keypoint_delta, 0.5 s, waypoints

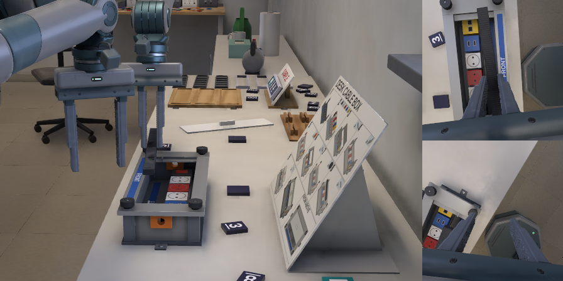R -198 361 1098, 0 100 0, -94 0 -34, 70. L -123 392 1325, 0 98 -21, -100 0 -4, 20. Base. Camera 533, 0 28 96, 100 0 0

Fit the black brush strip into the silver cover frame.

R500500501 L497538475518500500478500496 B500500500
